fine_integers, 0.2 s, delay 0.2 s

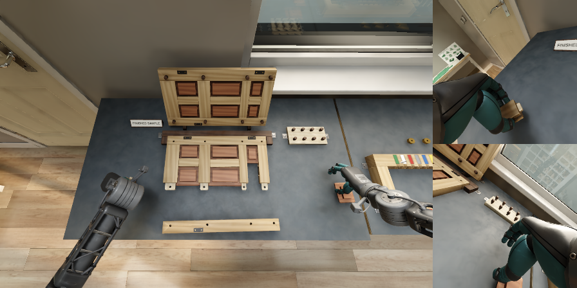R 341 -463 62, 0 1 -100, 100 3 0, 56, tips 15 12 124, 24 82 125, 6 82 125, -10 40 66. L 329 345 75, 2 3 -100, -37 -93 -4, 29, tips 15 -23 124, 24 -67 125, 6 -67 125, -10 -43 56. Base. Head 0 69. Camera 216 0 786, 36 0 -93, 0 -100 0
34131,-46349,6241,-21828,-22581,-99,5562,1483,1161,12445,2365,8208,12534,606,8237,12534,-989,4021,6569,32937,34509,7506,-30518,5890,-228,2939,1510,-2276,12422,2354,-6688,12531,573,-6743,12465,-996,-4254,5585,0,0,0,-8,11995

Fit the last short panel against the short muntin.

31021,-53528,5564,-21809,-22600,-67,5545,1544,1207,12443,2367,8190,12533,610,8269,12508,-993,4058,6525,32146,24603,7611,-29628,9418,-158,1480,1621,-3658,12139,2258,-5888,12328,551,-6157,12268,-994,-4258,5577,0,-5,2,5,11995
